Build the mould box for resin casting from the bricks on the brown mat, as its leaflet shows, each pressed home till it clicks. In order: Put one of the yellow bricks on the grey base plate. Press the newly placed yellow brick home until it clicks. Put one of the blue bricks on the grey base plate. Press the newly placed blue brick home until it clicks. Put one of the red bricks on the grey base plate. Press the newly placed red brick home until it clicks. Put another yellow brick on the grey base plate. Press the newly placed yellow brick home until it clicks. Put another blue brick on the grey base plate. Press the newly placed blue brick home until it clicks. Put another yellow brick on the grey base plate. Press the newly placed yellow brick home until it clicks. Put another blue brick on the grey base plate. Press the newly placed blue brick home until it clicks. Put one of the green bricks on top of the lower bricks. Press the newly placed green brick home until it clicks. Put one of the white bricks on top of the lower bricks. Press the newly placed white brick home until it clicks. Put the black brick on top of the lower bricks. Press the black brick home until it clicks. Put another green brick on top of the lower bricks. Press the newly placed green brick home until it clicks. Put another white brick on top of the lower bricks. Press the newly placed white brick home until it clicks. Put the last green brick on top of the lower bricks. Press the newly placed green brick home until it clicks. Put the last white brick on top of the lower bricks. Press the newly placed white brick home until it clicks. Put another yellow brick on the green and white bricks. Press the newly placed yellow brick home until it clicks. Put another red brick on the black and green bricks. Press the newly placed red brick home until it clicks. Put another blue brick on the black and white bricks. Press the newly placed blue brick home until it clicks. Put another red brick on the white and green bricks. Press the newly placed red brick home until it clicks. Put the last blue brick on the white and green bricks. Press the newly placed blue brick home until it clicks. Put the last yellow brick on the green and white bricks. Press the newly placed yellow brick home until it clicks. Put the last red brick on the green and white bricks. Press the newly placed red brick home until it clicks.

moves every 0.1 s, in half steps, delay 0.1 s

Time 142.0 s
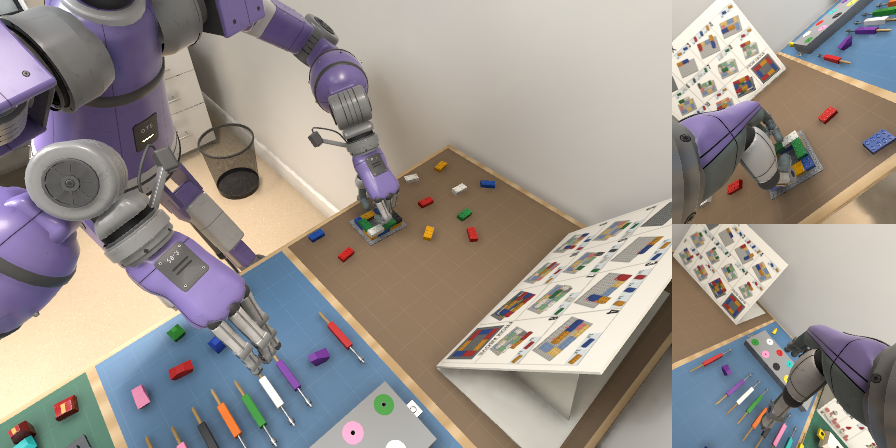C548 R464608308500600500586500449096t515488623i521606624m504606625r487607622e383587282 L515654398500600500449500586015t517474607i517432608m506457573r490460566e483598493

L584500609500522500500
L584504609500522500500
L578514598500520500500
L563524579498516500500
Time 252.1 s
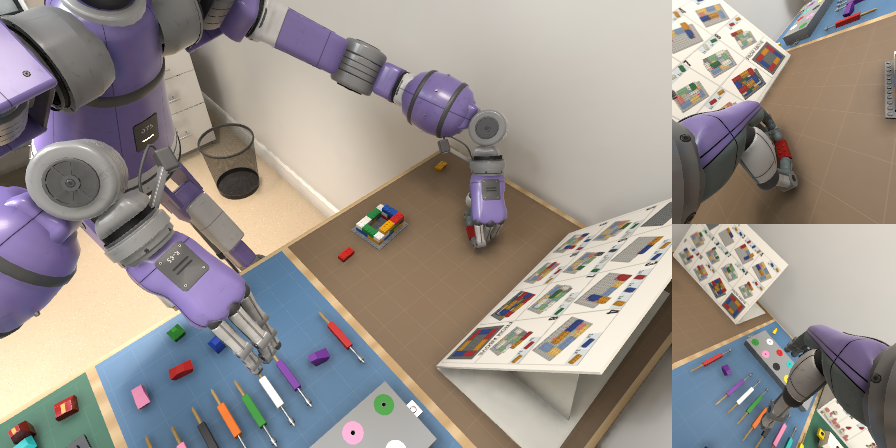C548 R464608308500600500586500449096t515488623i521606624m504606625r487607622e383587282 L564665387500600500498500600016t517476606i517433607m507456571r490460564e506602449

L475450498500488500500m500500497r500500497
L448436498500478500500m500500497r500500497
L418448500500464500500m500500497r500500497
L392478497500452502500
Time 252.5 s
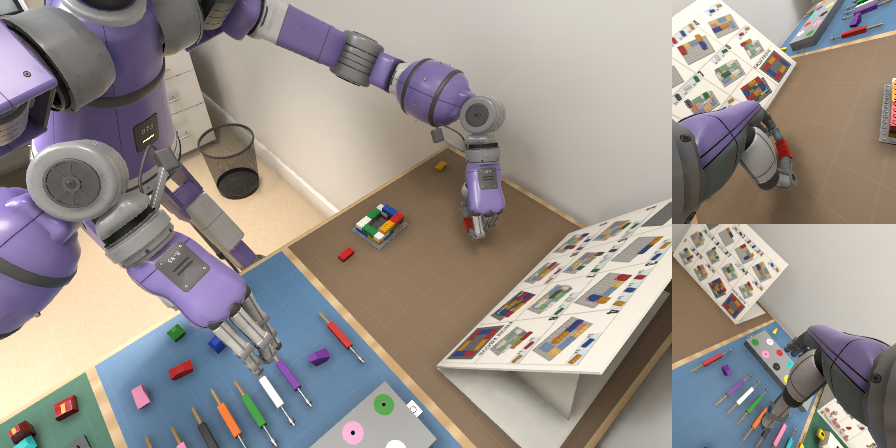C548 R464608308500600500586500449096t515488623i521606624m504606625r487607622e383587282 L558654386501600500488500599016t517475607i517433608m507456568r490460560e503601463

L369496495500442502500m500500497r500499498
L358500491499438502500
L368502491496442501500
L385506493498448500500t500493497i502509496m500499498r500499499
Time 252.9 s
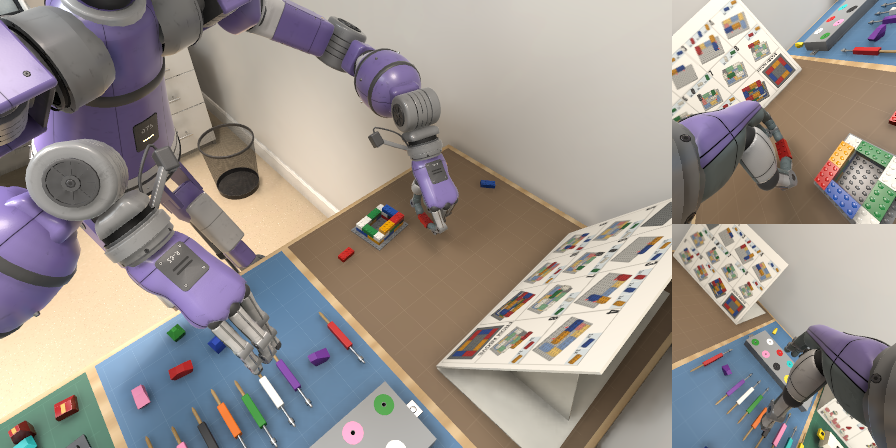C548 R464608308500600500586500449096t515488623i521606624m504606625r487607622e383587282 L531653385500600501450499586016t517475607i517433608m507456564r490459557e493605477

L412508495498458500500
L441512496498470500500
L468510497500484500500r499499499
L487506499
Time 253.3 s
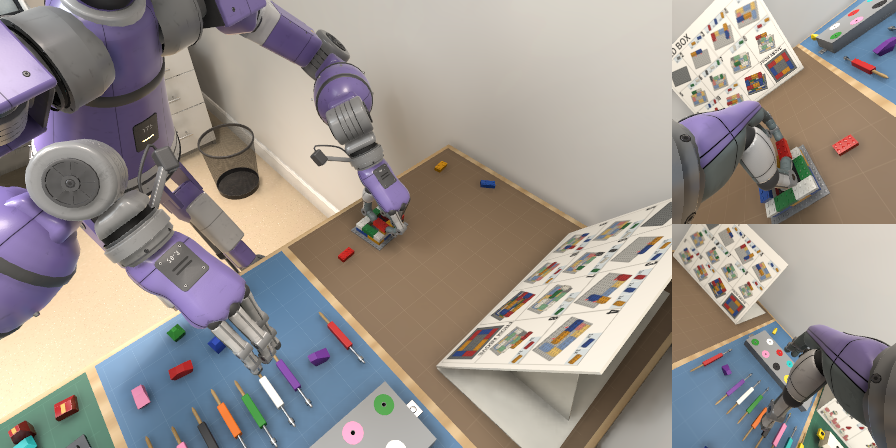C548 R464608308500600500586500449096t515488623i521606624m504606625r487607622e383587282 L515655384500600499429501570016t517475607i518433608m507455563r490458557e486612476

hold
L500502500500500502500
hold
hold
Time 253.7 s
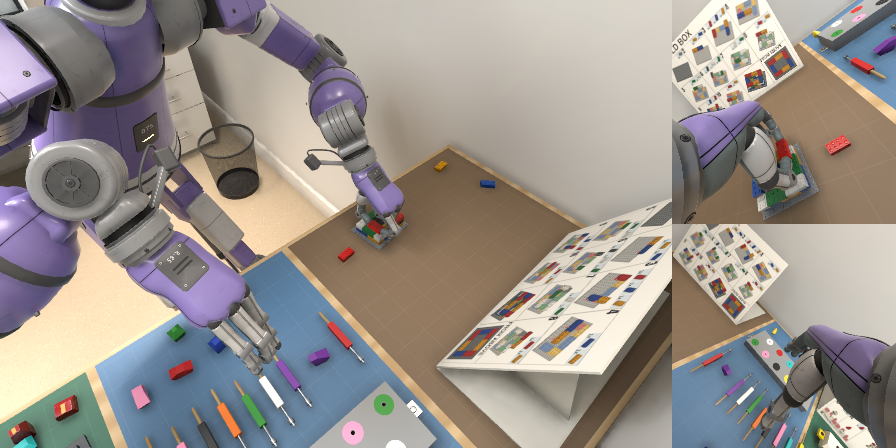C548 R464608308500600500586500449096t515488623i521606624m504606625r487607622e383587282 L514655384500600500428500569016t517475607i518433608m507455563r489457556e485613476

L500508500500498500500
L500516500
L500516502
L503510503
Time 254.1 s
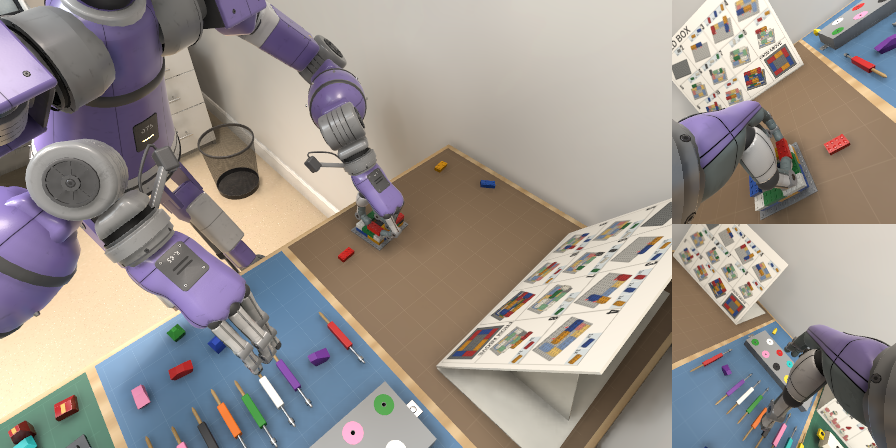C548 R464608308500600500586500449096t515488623i521606624m504606625r487607622e383587282 L514657384500600500427500568016t517475607i518433608m507455563r489457556e485613476

L503508503
L500508502
L500508500
L500506500
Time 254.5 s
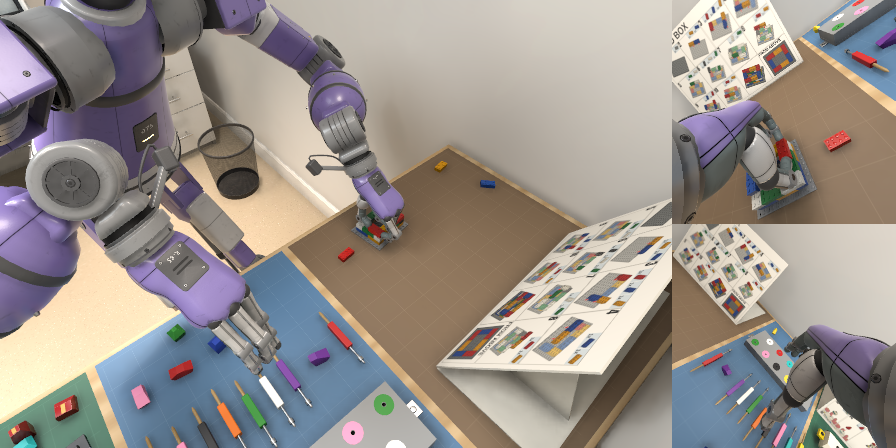C548 R464608308500600500586500449096t515488623i521606624m504606625r487607622e383587282 L514659385500600500427500568016t517475607i518433608m507455563r489457556e484614476

L500498500
L500492500
L500490500
hold
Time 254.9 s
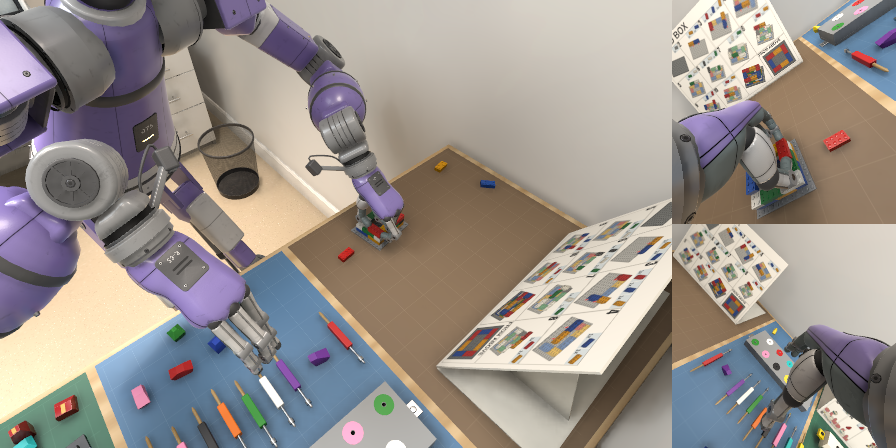C548 R464608308500600500586500449096t515488623i521606624m504606625r487607622e383587282 L514658385500600500427500568016t517475607i518433608m507455563r489457556e484613476

hold
hold
L502504500
L502506500
L500508500
